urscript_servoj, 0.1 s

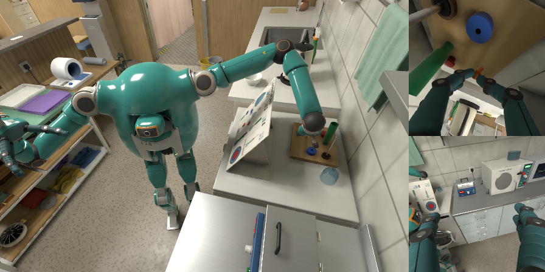R joints 28 55 47 131 -69 93 -87, 330 -278 372, 54 76 -37, 80 -60 -6, 126, tips 0 -75 146, 12 74 147, -12 74 147. L joints 50 113 -74 101 -96 87 -94, 178 678 91, -49 39 -78, -25 -92 -31, 12, tips 0 7 144, 12 -12 149, -12 -32 147. Torso joints 479. Base. Camera 791 148 777, -71 6 -70, 15 99 -7
servoj([0.4949, 0.9536, 0.8272, 2.2834, -1.2008, 1.6250, -1.5208]) # right
rq_move(0) # right
set_thumb([0.000, -0.075, 0.146]) # right
set_index([0.012, 0.074, 0.147]) # right
set_middle([-0.012, 0.074, 0.147]) # right
servoj([0.8727, 1.9795, -1.2997, 1.7674, -1.6728, 1.5228, -1.6377]) # left
rq_move(230) # left
set_thumb([0.000, 0.007, 0.144]) # left
set_index([0.012, -0.012, 0.149]) # left
set_middle([-0.012, -0.032, 0.147]) # left
set_torso([0.479])
set_base([0.000, 0.000, 0.0000])

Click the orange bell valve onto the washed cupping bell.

servoj([0.8173, 1.9818, -1.3279, 1.8056, -1.7394, 1.5687, -1.5516]) # left
rq_move(255) # left
set_thumb([0.000, 0.004, 0.142]) # left
set_index([0.012, -0.006, 0.147]) # left
set_base([0.000, 0.000, -0.0001])
